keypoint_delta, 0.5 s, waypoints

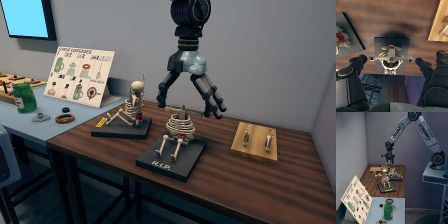R 60 228 604, 0 100 1, 90 0 -43, 134, tips 0 -81 176, 30 116 164, 0 77 178, -30 117 163. Camera 380, 1 38 92, 100 -3 0

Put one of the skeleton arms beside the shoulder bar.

R573476498505499498497499502t500502500i500508494m500500500r500507494
